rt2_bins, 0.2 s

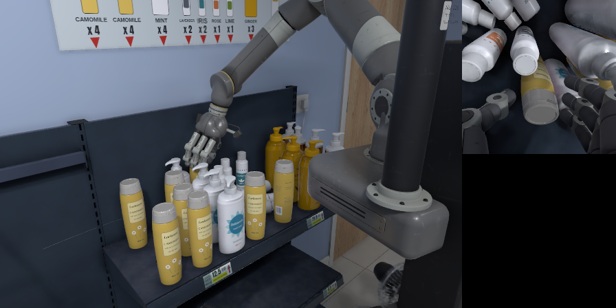R 644 231 204, 12 30 -95, -66 73 14, 73, tips 0 -49 176, 30 47 178, 0 47 178, -30 47 178. Base. Camera -368 568 601, 86 -38 -33, -41 -91 -3

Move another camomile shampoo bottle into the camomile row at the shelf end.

0 129 130 121 128 128 128 172 128 133 128 128 123 128 128 123 128 128 123 128 128 128 128
